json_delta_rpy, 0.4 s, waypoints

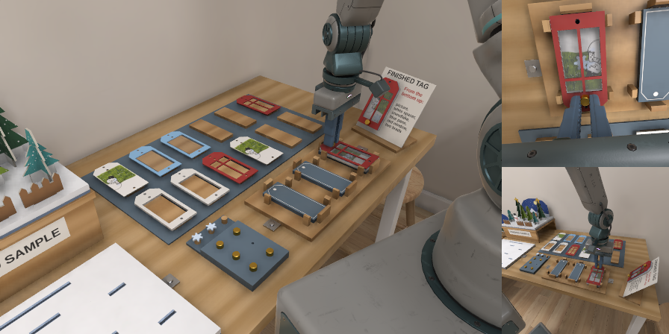R 507 -142 41, 0 1 -100, -34 94 1, 10. Base. Camera -57 378 496, 71 -40 -58, -49 -87 1

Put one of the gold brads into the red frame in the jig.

{"arm": {"position": {"x": 0.0, "y": 0.0, "z": -8.9}, "rotation": {"roll": -0.8, "pitch": -0.5, "yaw": 0.2}, "grip": 0.00}, "base": {"forward": -0.2, "left": 0.0, "turn_left": 0.0}}
